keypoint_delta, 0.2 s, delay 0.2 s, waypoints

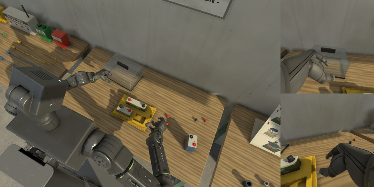R 97 1107 457, -33 72 61, 88 0 47, 19, tips 12 18 105, 13 61 105, 5 37 63, -8 33 56, -17 33 50. L -188 1021 705, 69 72 -8, -11 0 -99, 16, tips 13 -19 105, 13 -59 106, 5 -37 62, -8 -34 55, -18 -33 50. Base. Camera 1187, 0 86 50, 100 0 0

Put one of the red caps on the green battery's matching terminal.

R561527465530502519545501505t500500500i500500500m500500499r500500500l500500499 L499501500501499496502498505t500500500i500500500m500500499r500500499l500500498 B500500500
